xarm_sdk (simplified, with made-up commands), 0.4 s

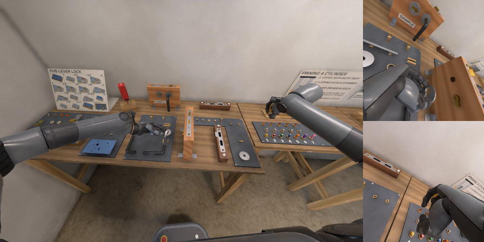R 589 -525 164, 0 0 -100, 92 -39 0, 8, tips 18 29 108, 25 63 109, 6 44 75, -13 40 66. L 566 65 94, -33 -90 -27, -84 15 53, 26, tips 17 -24 124, 25 -68 125, 6 -64 124, -13 -42 57. Base. Camera 131 -6 613, 70 -5 -71, -7 -100 0
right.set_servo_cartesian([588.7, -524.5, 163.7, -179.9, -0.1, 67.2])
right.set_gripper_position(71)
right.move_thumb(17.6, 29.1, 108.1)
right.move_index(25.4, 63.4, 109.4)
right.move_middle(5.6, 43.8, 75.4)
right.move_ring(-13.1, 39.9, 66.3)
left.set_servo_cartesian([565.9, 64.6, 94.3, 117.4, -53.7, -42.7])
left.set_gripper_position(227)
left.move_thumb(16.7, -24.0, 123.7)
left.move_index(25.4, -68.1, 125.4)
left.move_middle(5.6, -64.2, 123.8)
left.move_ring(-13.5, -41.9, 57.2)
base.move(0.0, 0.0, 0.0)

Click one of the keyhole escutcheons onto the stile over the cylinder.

right.set_servo_cartesian([588.5, -524.8, 163.5, -179.9, -0.1, 67.2])
right.set_gripper_position(74)
right.move_thumb(17.7, 29.2, 108.1)
right.move_index(25.5, 63.5, 109.4)
right.move_middle(5.6, 43.7, 75.6)
right.move_ring(-13.3, 40.0, 65.7)
left.set_servo_cartesian([546.8, 30.2, 112.7, 95.7, -48.5, -15.9])
left.set_gripper_position(94)
left.move_thumb(17.6, -30.5, 122.6)
left.move_index(25.2, -61.9, 124.0)
left.move_middle(5.6, -64.3, 123.9)
left.move_ring(-13.2, -41.2, 57.7)
